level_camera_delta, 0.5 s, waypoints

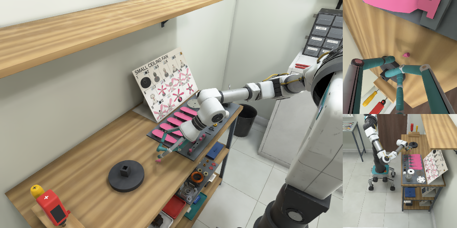R -45 696 615, -70 71 -11, 48 36 -80, 33, tips 0 -20 200, -26 -15 174, -17 10 199. Base. Camera 1544, 0 61 79, 100 0 0

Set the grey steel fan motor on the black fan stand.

R500532500500499500502t500500500i497499493m500500500 B500500500
